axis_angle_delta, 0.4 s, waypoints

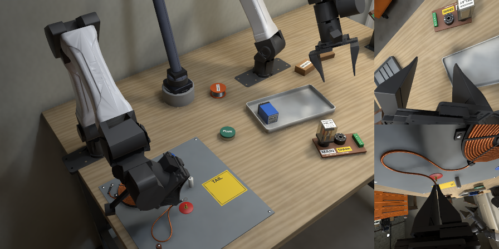R 356 -245 40, 12 65 -75, -98 20 1, 4. L 328 309 132, 51 -3 -86, -68 -63 -38, 75. Camera 822 -489 755, -62 39 -68, 56 82 -4

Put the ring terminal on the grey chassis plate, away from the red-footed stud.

right position: 0.0 0.8 0.1; rotation: -0.73 -0.63 0.26 0.8; gripper: 0.0
left position: 0.0 0.0 0.0
